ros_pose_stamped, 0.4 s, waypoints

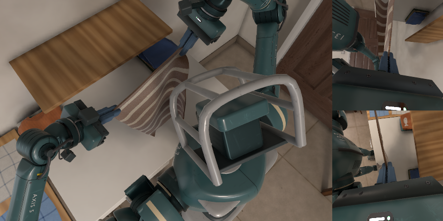R 296 -104 1367, 16 44 -88, 98 1 18, 3. L 297 137 1311, 9 -85 -53, 99 2 14, 3. Base. Camera 2 221 1891, 32 -29 -90, -66 -75 1
right_pose: {position: {x: 0.2964, y: -0.1043, z: 1.3673}, orientation: {x: -0.670, y: -0.702, z: -0.220, w: 0.099}}
right_gripper: {position: 0.0028}
left_pose: {position: {x: 0.2971, y: 0.1374, z: 1.3113}, orientation: {x: 0.635, y: 0.600, z: -0.295, w: 0.386}}
left_gripper: {position: 0.0027}
base: {forward: 0.0000, left: 0.0000, turn_left: 0.000}

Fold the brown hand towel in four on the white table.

right_pose: {position: {x: 0.2911, y: -0.1069, z: 1.3204}, orientation: {x: -0.675, y: -0.705, z: -0.197, w: 0.089}}
right_gripper: {position: 0.0000}
left_pose: {position: {x: 0.2908, y: 0.1409, z: 1.3102}, orientation: {x: 0.649, y: 0.614, z: -0.267, w: 0.361}}
left_gripper: {position: 0.0000}
base: {forward: 0.0000, left: -0.0005, turn_left: 0.000}
